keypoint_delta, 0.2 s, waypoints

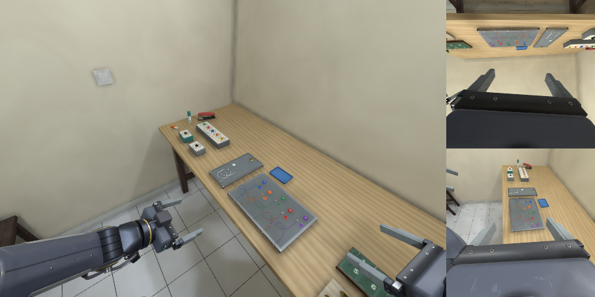R 333 430 192, -37 48 80, 86 -14 49, 110. L -108 513 313, 66 45 61, -62 -15 77, 110. Camera 763, 0 62 78, 100 0 0

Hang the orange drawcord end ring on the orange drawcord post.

R500500500 L506501507526504469470504528
